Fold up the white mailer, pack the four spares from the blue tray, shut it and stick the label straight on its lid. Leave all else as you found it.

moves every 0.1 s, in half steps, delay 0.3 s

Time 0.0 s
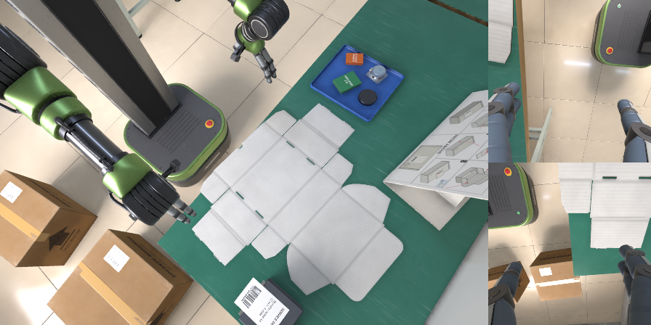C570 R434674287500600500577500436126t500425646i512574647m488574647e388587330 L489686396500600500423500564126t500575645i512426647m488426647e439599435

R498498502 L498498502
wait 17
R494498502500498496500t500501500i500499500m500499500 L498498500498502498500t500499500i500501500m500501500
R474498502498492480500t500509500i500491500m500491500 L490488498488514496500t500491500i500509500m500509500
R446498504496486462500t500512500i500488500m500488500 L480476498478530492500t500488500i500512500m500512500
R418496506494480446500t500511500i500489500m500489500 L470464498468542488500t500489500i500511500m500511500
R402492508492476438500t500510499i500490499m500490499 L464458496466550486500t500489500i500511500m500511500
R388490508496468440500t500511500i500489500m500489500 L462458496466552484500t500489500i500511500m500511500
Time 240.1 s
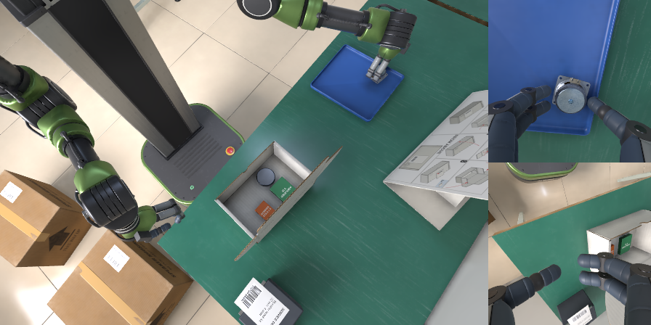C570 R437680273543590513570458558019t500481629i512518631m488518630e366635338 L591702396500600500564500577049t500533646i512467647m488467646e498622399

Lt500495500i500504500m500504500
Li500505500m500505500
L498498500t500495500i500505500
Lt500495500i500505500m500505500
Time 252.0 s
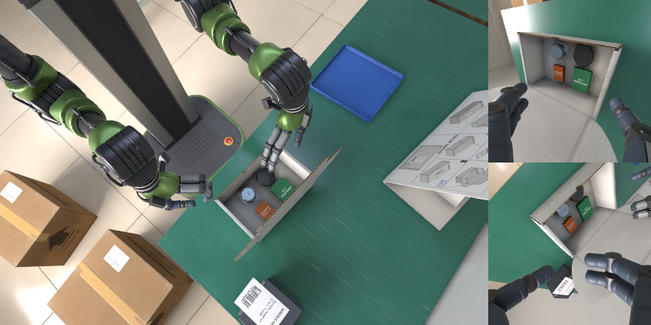C570 R459663283563577488577441526035t500473629i512526631m488526631e372635344 L509670314481585451562550561119t500569647i512432648m488432648e463632402

R510492500500506498500 L500502500t500495500i500504500m500505500
R520484498502512496500 L498504500
R530478498502516494500 L498506502
R532476498504516492500 L498506502t500496499i500503499m500504499
R532476500504516492500 L498508502t500496500i500503500m500504500
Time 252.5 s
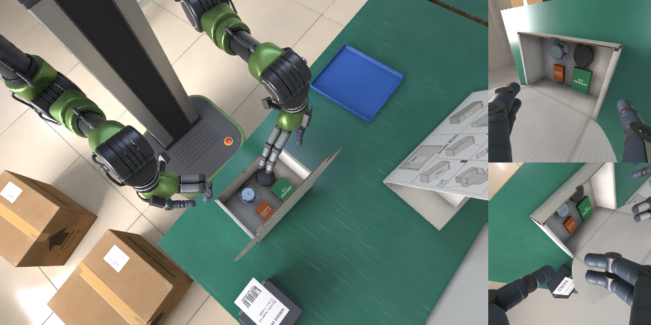C570 R459663283563577488577441525035t500473629i512526631m488526631e372635344 L509670314480585451562550561126t500574646i512427647m488427647e463632402

R530476498504518492500 L498508502t500496500i500504500m500505500
R530476498502518494500 L498508502t500495500i500504500m500505500
R530478498502518494500 L498506502m500505500
R530476498502516492500 L498506502t500496500i500503500m500505500
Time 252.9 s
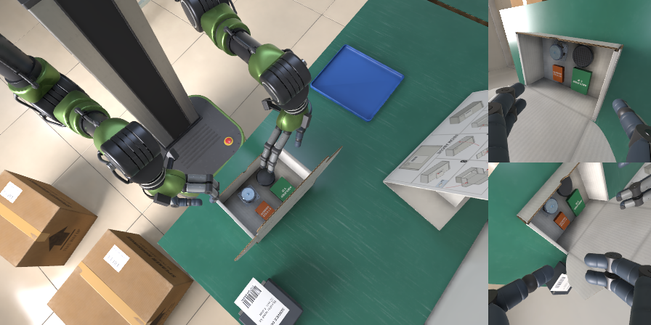C570 R464659283564575484576438517035t500473629i512526631m488526631e375635342 L509671314481585451562550561117t500568646i512433647m488434647e462632402

R530478498504516492500 L498506502t500496500i500504500m500505500
R530476498504516492500 L496508502t500496500m500505500
R530476498502518492500 L496508502t500496500i500504500m500505500
R528478498500518492500 L496508502t500496500i500504500m500505500
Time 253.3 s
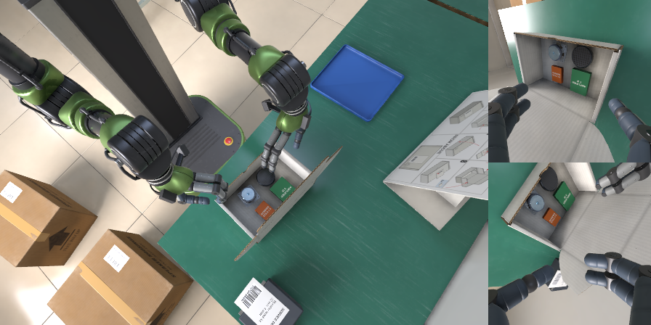C570 R469656282565573478576435509035t500473629i512526631m488526631e379635340 L509673314480585451562550561107t500562646i512437647m488440647e462632402

R528478498500516490500 L498506502t500496500m500505500
R530478498500514488500 L498506502t500496500i500504500m500505500
R530478498498514488500 L498506502t500496500i500504500m500505500
R530478498498514488500 L498508502t500496500m500505500
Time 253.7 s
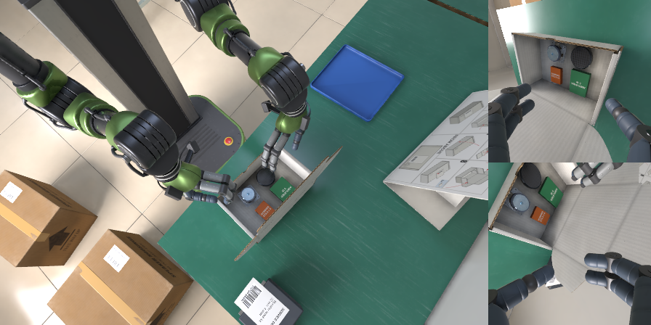C570 R475652281566570473573432500035t500473629i512526631m488526631e383634338 L509674314481585451562550561097t500558646i512441647m488445646e462632403

R528478500498514488500 L498508502t500495500i500504500m500505500
R528478500500516488500 L498508500t500495500i500504500m500505500
R528478500502516490500 L498506500t500495500i500504500m500505498
R530476498502516490500 L496506500t500495500i500504500m500505496
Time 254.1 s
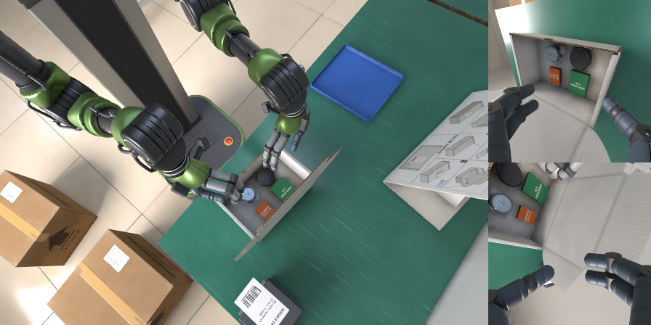C570 R480649280568566466568427495035t500473629i512526631m488526631e385634337 L509675315480585451562550561088t500553646i512446647m488451646e462632403

R532476498504516492500 L496506502t500495499i500504500m500506494
R532476498504516492500 L496508502t500495497i500504500m500505494
R530478498504518492500 L498508502t500495494i500504499m500504493
R530476498504518492500 L498508502t500495493i500504499m500504493
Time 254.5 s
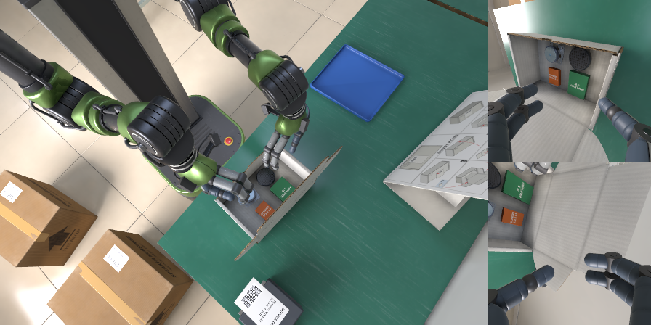C570 R485645280568562461563423488035t500473629i512526631m488526631e388633336 L508677314481585451562550561077t500547646i512450647m488458645e462632403

R530478498504518492500 L498508502t500496493i500505497m500504493
R530476498504516492500 L498506502t500496493i500506493m500504494
R530476498504516492500 L498506502t500495493i500505493m500504496
R530476498504516492500 L498506500t500495493i500504493m500505498
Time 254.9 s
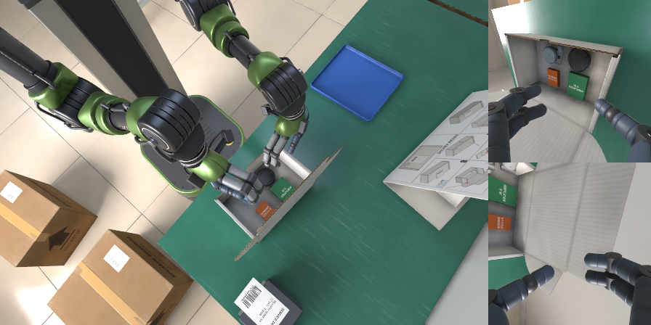C570 R490641279567560455558421480035t500473629i512526631m488526631e393632335 L508678314480585451562550561064t500541640i512455646m488464636e461632403

R532476498504516492500 L498508500t500495495i500504493
R532476498504516494500 L498508500t500495498i500505493m500505500
R532474498506516496500 L496506502t500495499i500505494m500505500
R532476496508518498500 L496506502500500502500t500495500i500505496m500505500
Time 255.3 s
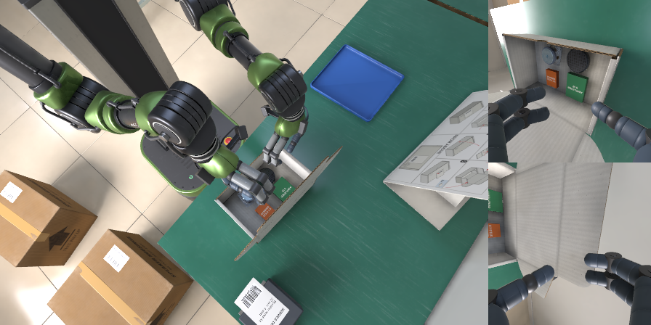C570 R495638279565558450552419473035t500473629i512526631m488526631e398630333 L508680315480585451562550561052t500535632i512462639m488469630e461632404

R530476496508516498500 L496506502t500495500i500505498m500505500
R528478498508516500500 L498506502t500495500i500504499m500505500
R524480500508514500500 L498506502t500495500i500505500m500505500
R518484500506510500500 Lt500495500i500505500m500505500
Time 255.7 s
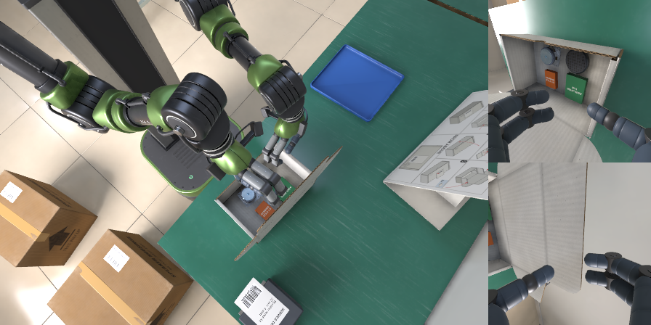C570 R501634278561558446547419466035t500473629i512526631m488526631e405628331 L508681315480585451562550561040t500529629i512468631m488475630e461632404

R512488500504506498500 L498502500t500495500i500505500m500505500
R506492500 Lt500495500i500505500m500505500
R502494500 Lt500495500i500505500m500505500
Lt500495500i500505500m500505500
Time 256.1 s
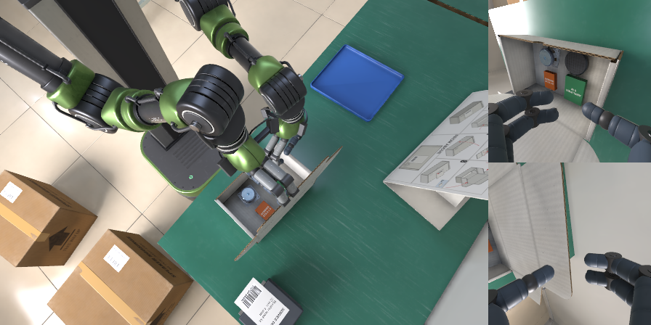C570 R505631278557560444544420458035t500473629i512526631m488526631e411624329 L508682315480585451561550561029t500523629i512474631m488481630e461632404

Lt500495500i500505500m500505500
Lt500495500i500505500m500505500
Lt500495500i500505500m500505500
Lt500495500i500505500m500505500
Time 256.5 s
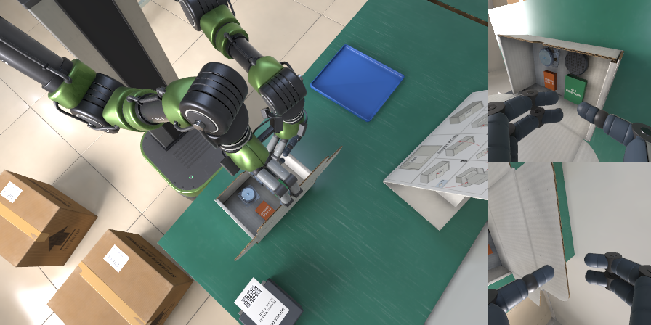C570 R506630277556561444543420457035t500473629i512526631m488526631e412624329 L508683315480585451561550561017t500517629i512479630m488486630e461632404

Lt500495500i500505500m500505500
Lt500495500i500505500m500504500
Lt500496500i500505500
Lt500497500i500505500
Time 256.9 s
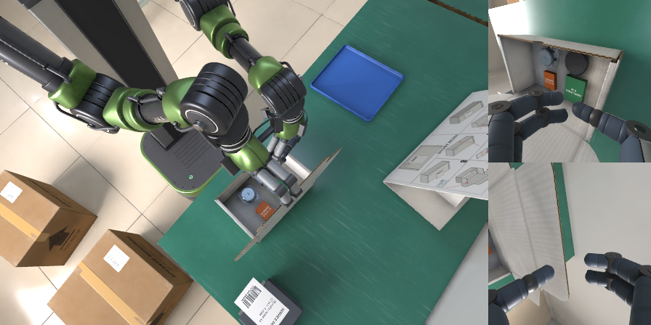C570 R506630277556561444543420457035t500473629i512526631m488526631e412624329 L508683315480585451561550561005t500511629i512485631m488492631e461632404

Li500505500
Li500505500
Lt500498499i500501499m500502499
Lt500496497i500501498m500503498
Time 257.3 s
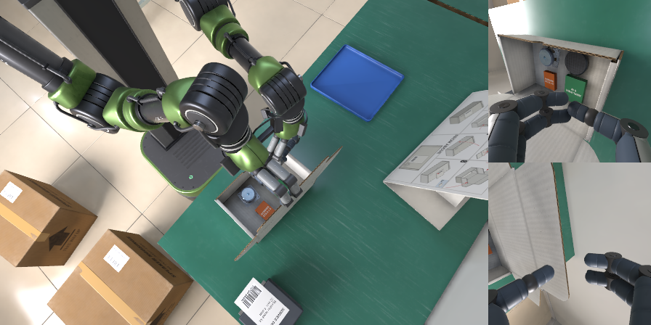C570 R506630277556560444543420457035t500473629i512526631m488526631e412624329 L508683315480585451561550561000t500506630i512491631m488495631e461632404

Lt500495497i500502498m500504498
Lt500497498i500501499m500503498
R502508496502502502500 L496508500t500499500i500500501m500502500
R508522488504502506500 L496524500
R512536484508502508500t500502499i500499499m500499499 L496538500
R510546488510500510500t500506497i500495498m500495498 L498542502m500501499
